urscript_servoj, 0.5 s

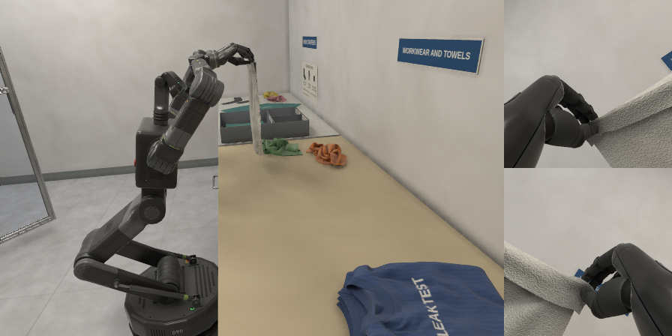R joints 154 18 -82 103 48 -92 81, 472 6 1341, 87 0 -50, 50 0 87, 0, tips 15 46 121, 20 62 126, 4 59 126, -13 53 122, -27 54 110. L joints 149 65 -81 111 64 -58 50, 496 256 1341, 85 -16 -50, -49 9 -87, 0, tips 15 -39 125, 21 -54 126, 5 -54 126, -12 -47 121, -28 -49 109. Torso joints 163. Base. Camera 175 -1475 1458, 17 91 -37, 98 -21 -6
servoj([2.6900, 0.3180, -1.4348, 1.7969, 0.8348, -1.6078, 1.4135]) # right
rq_move(255) # right
set_thumb([0.015, 0.046, 0.121]) # right
set_index([0.020, 0.062, 0.126]) # right
set_middle([0.004, 0.059, 0.126]) # right
set_ring([-0.013, 0.053, 0.122]) # right
set_little([-0.027, 0.054, 0.110]) # right
servoj([2.6087, 1.1271, -1.4089, 1.9305, 1.1163, -1.0042, 0.8644]) # left
rq_move(255) # left
set_thumb([0.015, -0.039, 0.125]) # left
set_index([0.021, -0.054, 0.126]) # left
set_middle([0.005, -0.054, 0.126]) # left
set_ring([-0.012, -0.047, 0.121]) # left
set_little([-0.028, -0.049, 0.109]) # left
set_torso([0.163])
set_base([0.000, 0.000, 0.0000])

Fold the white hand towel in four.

set_thumb([0.019, 0.068, 0.108]) # right
set_index([0.020, 0.042, 0.118]) # right
set_middle([0.005, 0.046, 0.120]) # right
servoj([2.6085, 1.1277, -1.4089, 1.9308, 1.1154, -1.0036, 0.8646]) # left
set_thumb([0.020, -0.076, 0.105]) # left
set_index([0.019, -0.032, 0.116]) # left
set_middle([0.005, -0.043, 0.121]) # left
